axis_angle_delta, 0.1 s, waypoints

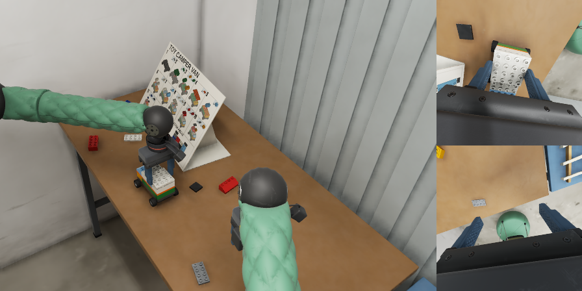R 732 -105 255, 0 0 -100, 0 -100 0, 110. L 708 361 93, 0 0 -100, -99 -17 0, 63. Base. Camera 407 -499 993, 38 66 -65, 89 -46 5

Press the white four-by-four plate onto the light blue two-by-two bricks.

right position: -0.1 0.0 0.1; rotation: 0.66 -0.75 -0.03 0.1
left position: 0.0 0.0 0.0; rotation: 0.27 -0.86 -0.44 0.2; gripper: 5.3
base: 0.0 0.0 0.0
